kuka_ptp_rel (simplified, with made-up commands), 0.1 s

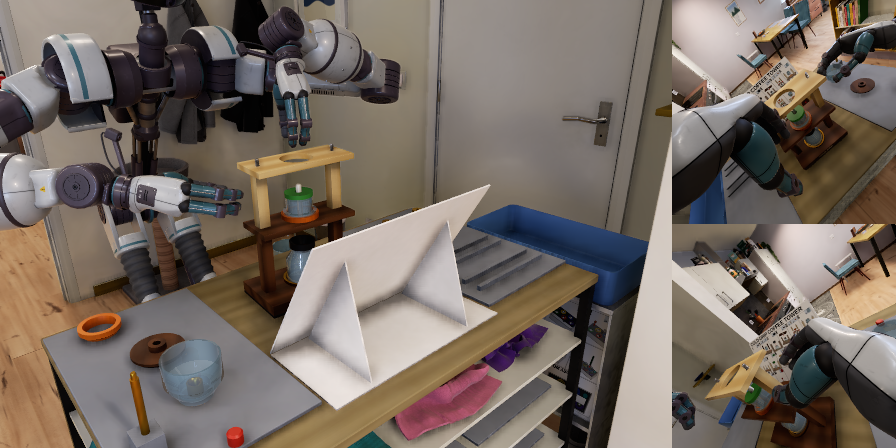R joints 67 68 -51 125 58 -15 95, 663 -118 261, 9 96 -26, 100 -9 0, 42, tips 21 27 153, 30 89 155, 6 89 154. L joints 101 55 -55 139 68 -93 58, 551 125 317, 0 -1 -100, -95 31 0, 71, tips 22 0 154, 34 -91 155, 9 -91 154. Torso joints 447. Base. Camera 1548 -568 588, -72 58 -38, 64 77 -3

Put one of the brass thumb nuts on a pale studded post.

R: PTP_REL {A1 0.03, A2 0.04, A3 -0.05, A4 -0.02, A5 0.08, A6 0.07, A7 -0.06}
L: PTP_REL {A1 -2.56, A2 3.66, A3 0.57, A4 0.29, A5 0.45, A6 3.78, A7 -4.24}
L: GRIP(66.5)
L: SET_thumb({thumb_x 0.0, thumb_y 7.3, thumb_z -0.5})
L: SET_middle({middle_x 0.0, middle_y -0.9, middle_z 1.0})
